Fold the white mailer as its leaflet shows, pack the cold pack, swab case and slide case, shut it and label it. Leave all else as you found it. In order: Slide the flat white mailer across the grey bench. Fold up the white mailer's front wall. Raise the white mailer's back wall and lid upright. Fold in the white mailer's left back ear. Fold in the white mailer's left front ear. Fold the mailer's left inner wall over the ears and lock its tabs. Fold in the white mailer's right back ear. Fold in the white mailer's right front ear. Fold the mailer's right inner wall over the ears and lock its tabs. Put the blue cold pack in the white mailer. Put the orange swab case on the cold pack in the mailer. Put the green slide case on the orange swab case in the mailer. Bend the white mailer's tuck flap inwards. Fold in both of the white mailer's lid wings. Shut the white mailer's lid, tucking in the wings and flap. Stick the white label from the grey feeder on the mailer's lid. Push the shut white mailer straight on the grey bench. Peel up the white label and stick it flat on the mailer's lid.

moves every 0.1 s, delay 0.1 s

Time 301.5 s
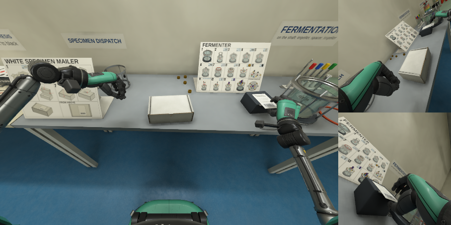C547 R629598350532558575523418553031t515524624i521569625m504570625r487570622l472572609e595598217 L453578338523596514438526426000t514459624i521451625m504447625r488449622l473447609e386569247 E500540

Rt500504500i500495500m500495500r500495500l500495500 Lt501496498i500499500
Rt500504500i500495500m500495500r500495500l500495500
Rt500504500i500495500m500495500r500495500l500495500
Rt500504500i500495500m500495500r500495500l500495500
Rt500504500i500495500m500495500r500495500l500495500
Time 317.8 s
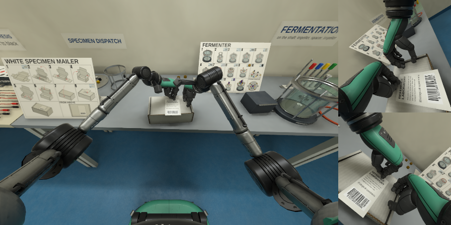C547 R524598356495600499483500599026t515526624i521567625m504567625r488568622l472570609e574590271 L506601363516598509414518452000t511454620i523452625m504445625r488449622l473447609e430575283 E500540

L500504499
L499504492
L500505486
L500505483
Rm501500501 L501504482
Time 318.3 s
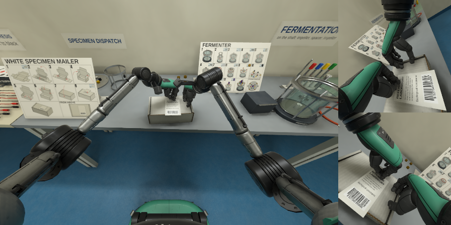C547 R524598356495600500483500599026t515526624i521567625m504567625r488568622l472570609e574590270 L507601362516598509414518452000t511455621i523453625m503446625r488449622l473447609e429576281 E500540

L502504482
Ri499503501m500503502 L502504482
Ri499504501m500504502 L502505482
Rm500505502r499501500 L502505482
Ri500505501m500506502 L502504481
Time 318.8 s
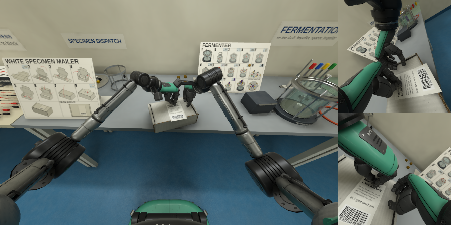C547 R524598355495600499483500599024t515526624i520565625m504564624r488568622l472570609e574590270 L507601352516598510414518452000t511455621i523453625m503445626r488449622l473447609e425579278 E500540

Rm500506502 L501504482
R500504501i501506501m499507502 L501505485t501500500
Rr501499500 L501505488
hold
Ri500505501m499507502
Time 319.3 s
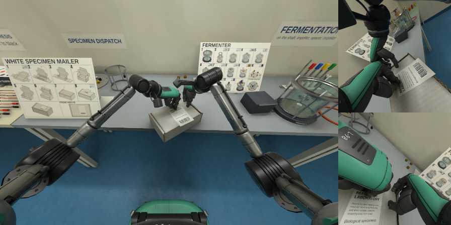C547 R524598355495600499483500599025t515526624i521567625m504566625r487568622l472570609e574590271 L508601345516598510414519452000t511455620i523453625m503443627r488449622l473447609e421581274 E500540

hold
Rm499508503 Li501498501m501505498
R501500501i501505501 L500500498t501502501i501495501m501503498r500498500l499498500
R501493502 L500490498t501513502i502487503m500495499r500491501l500492501
R503484500500500500500i500502500 L494479497499498501500t501524503i501478503m500488500r500479501l499479500
R506477496501498500500i500497499m500502500 L482474494499494501500t501524501i500476502m501482500r500483500l499480500
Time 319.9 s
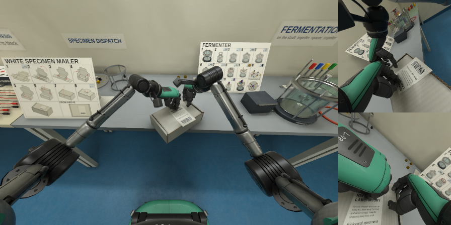C548 R524597355495600499483500599030t515526624i522571626m503571627r488568622l472570609e574590271 L508600343516598508414518452000t512458621i524447626m503443625r488446622l472444610e421581274 E500540

R514477489501495500500m501496498 L469478489499489501500t501516501i499484500r500491499l500486499
R524482482502492500500i500497500m501494498 L458484485498486501500t501507500i498493498r500493499l501493499
R531486478502491500500 L452488483498484502500i498499498
R533487477503490500500 L451490482498484502500m500499500
R534488477503489499500 L451490483498484502500t501500501
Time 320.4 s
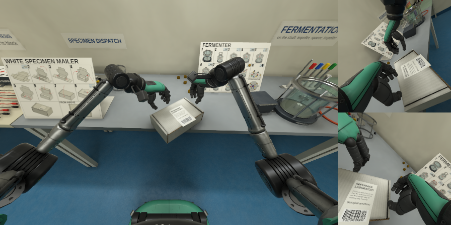C547 R534587349495600502473497596027t515526624i521568626m504568626r488568622l473570609e582589268 L490589337512599509426515435042t513482623i523424627m504426625r487426622l472423609e408578268 E500540

R534488477502489499500 L450490483497483502500i499500500
R531488478502490500500 L451490483497484502500t502499501i499500499
R528490480502491500500 L454490484498485502500
R523492484502493500500 L462492487498487502500
R517494489501495499500 L472494491498490501500
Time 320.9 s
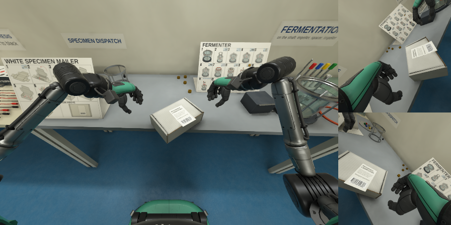C547 R551580337495600506455492589027t515526624i521568626m504568626r488568622l473570609e595589257 L464583328506599509449511415042t515482624i521425625m504425625r487425622l473422609e390571252 E500540

R511497494500497499500 L482496495499494501500
R505499498
hold
R500500500 L500500500
hold
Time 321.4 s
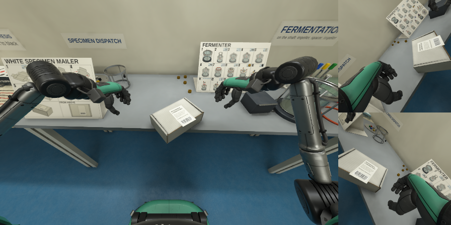C547 R556579334496600508450491586027t515526624i521568626m504568626r488568622l473570609e598589254 L455581325504600508457509410042t515481624i521425625m504425625r487425622l473422609e385567246 E500540

hold
hold
R500500499
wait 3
R499501498502498502500t500504501i500494500m500495500r500495500l500495500 L511501501501499499500t500495500i500504500m500505500r500505500l500505500
R498503497503496504500 L523502502503497499500
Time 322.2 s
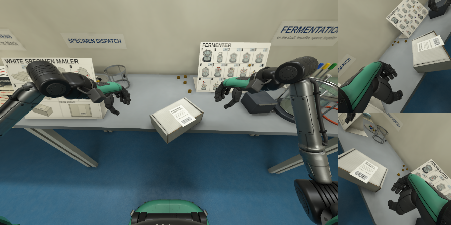C547 R556579333496600508450491586026t515526624i521567626m504567626r488567622l472570609e598589254 L455582325504600508457509410041t515481624i521425625m504425625r487425622l473422609e385567246 E500540

R497506495505493505500t500505500i500494500m500494500r500495500l500495500 L535502502505495499500i500504500m500505500r500505500l500505500
R496508494506491506500t500506500i500494500m500494500r500495500l500495500 L544502503506494498500t500496500i500504500m500505500r500505500l500505500
R494509493507489508500t500506500i500494500m500494500r500495500l500495500 L550504503507493498500t500496500i500504500m500505500r500505500l500505500
R494509493508488508500t500505500i500493500m500494500r500495500l500495500 L551504502508492498500t500496500i500504500m500505500r500505500l500505500
R494509493508489508500t500506500i500493500m500494500r500495500l500495500 L551505496509492498500t500496500i500504500m500505500r500505500l500505500
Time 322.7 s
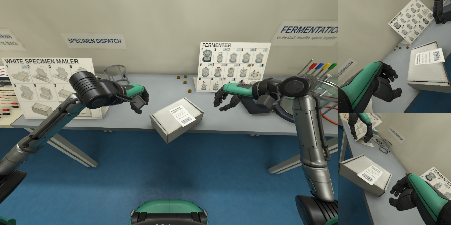C548 R553583331482597516439476575008t515534625i521557626m504557626r488559622l472561609e597594245 L478583327505598519467520408026t515474624i521432625m504434625r488434622l473431609e398577257 E500540

R495510492508489508500t500506499i500494499m500494499r500495500l500495500 L550507489509492498500t500496500i500504500m500505500r500505500l500505500
R495510492508489509500t500506499r500495500l500495500 L547509479509492498500t500496500i500504500m500505500r500505500l500505500
R495509493508489509500i499497499l500496500 L542511471510492498500t500496500i500504500m500505500r500505500l500505500
R494509493508489508500t501507497i499495498 L535512464509492498500t499495500i500504500m500505500r500505500l500505500
R494511493508489508500t501506498 L530513459508492498500t499495500i500505500m500505500r500505500l500505500
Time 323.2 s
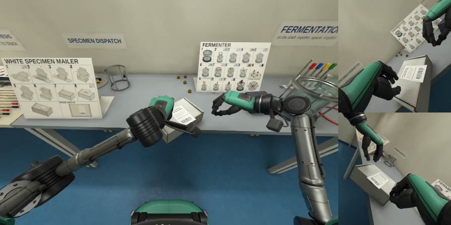C547 R550587327463589525430456556000t515541624i521551626m504551625r488552622l472554609e592599234 L503588318505593537482537409013t516468624i521438625m504442626r487441622l473439609e419589265 E500540

R494516494507490507500t500503499i500497499 L528515458508493498500t500495500i500505500m500506500r500505500l500505500e528516492
R494522496506491506500 L526517461508493498500t500495500i500505500m500505500r500505500l500505500e526513492
R495527500504494504500 L518524472506495499500t500495500i500505500l500504500e516511490
R496529502 L510531485503497499500t500495500i500505500e503508488
R496529503 L502534496e493505489
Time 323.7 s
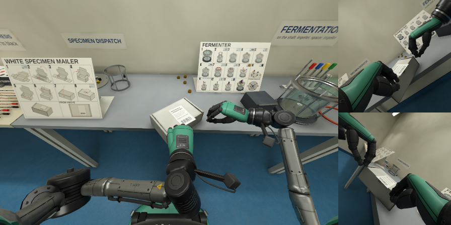C547 R546597325450582528428443540000t515541624i521551626m504551625r488551622l472553609e586603229 L515596300503587549494549413000t515461625i521445625m504449626r487448622l473446609e433597260 E500540

R496526504500500500500 L498531503t500495498i499503499m500502499e489502491
R495520506 L494525507500500500500t501490496i499505498m500503498e487499495
R493512509 L493518510t502486494i499507497m500504498
R493507510 L492511511t501495499i500503499m500501500
R493503509 L491506511t501498500i500502500
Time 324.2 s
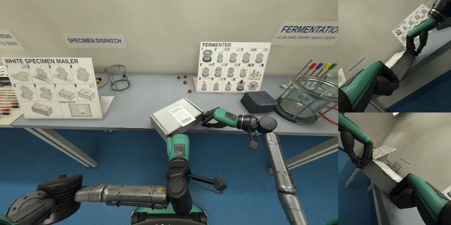C548 R544609328449582528429442540000t515541624i521551626m504551625r488551622l472553609e582604228 L515610301503587550495550413000t515457623i521448625m504450625r487449622l473447609e428598256 E500540

R493500506500502500500 L491501509500502500500i500502499
R494500503500504500500 L490499507500504500500
R494500500500506500500 L489499507500506500500
R493500499500507500500 L488499507501507500500
R492500498500508500500 L486499509501508500500
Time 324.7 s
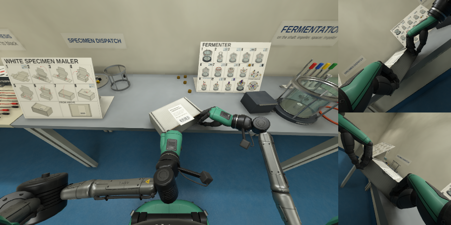C548 R540610331452582531431443545000t515541624i521551626m504551625r488551622l472553609e580605229 L509612306506587549489550414000t515458624i521447625m504450625r487449622l473447609e419595256 E500540

R491500498500509500500 L484500510500509500500
R490499499500510499500 L483500511500510500500e468477500
R490500499500510499500e492502486 L483499512500511500500
R490500500500511500500e497500486 L484499513500511500500
R490500500500511500500e496500487 L484499514500511500500
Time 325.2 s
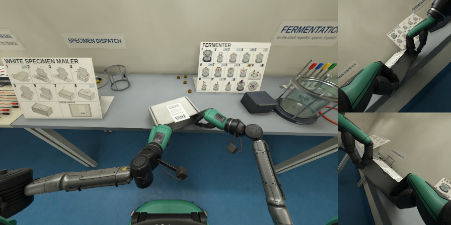C548 R535610331458582539440443556000t515541624i521551626m504551625r488551622l472553609e575606221 L500612312515587547474550417000t515458624i521447625m504450625r487449622l473448609e403584255 E500540

R490500500500510500500e495500488 L485499515500511500500
R490500501500510500500e497500490 L485499515500510500500
R490500501500511500500e497500491 L486499516500510499500
R490500501500511500500e494500492 L487500516500511499500
R491500502500510500500e491501493 L488500516500511500500
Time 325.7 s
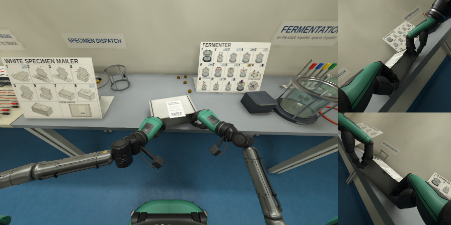C548 R530610331467582546453443567000t515541624i521551626m504551625r488551622l472553609e574606215 L493612320524587544458550424000t515458624i521447625m504450625r487449622l473448609e391572253 E500540

R491499502501509500500e488501495 L489499516500510500500
R491500502500509499500e485502495 L490499515500509500500
R493500502500508499500e483502496 L492499513500508500500
R494499502500507500500e484501497 L493499511500507500500
R495499502500506500500e488501498 L495499510500506500500
